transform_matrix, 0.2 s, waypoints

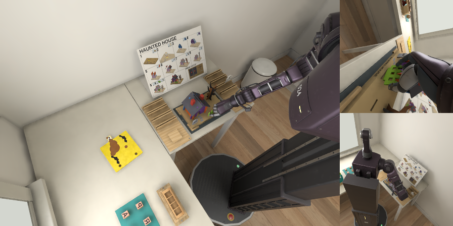R 266 -231 54, 47 -26 -84, 51 86 2, 34, tips 7 11 104, 14 77 105, 5 38 53, -9 36 47, -18 35 43. Base. Camera 362 359 921, 14 -49 -86, -95 -32 3
matrix: -0.723 0.507 0.469 0.266 0.435 0.862 -0.261 -0.231 -0.537 0.015 -0.844 0.054; gripper: 0.034; thumb: 0.007 0.011 0.104; index: 0.014 0.077 0.105; middle: 0.005 0.038 0.053; ring: -0.009 0.036 0.047; little: -0.018 0.035 0.043
base: 0.000 0.000 0.000

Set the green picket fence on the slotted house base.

matrix: -0.723 0.507 0.469 0.266 0.435 0.862 -0.261 -0.232 -0.537 0.016 -0.844 0.054; gripper: 0.019; thumb: 0.015 0.048 0.093; index: 0.018 0.028 0.091; little: -0.018 0.034 0.043
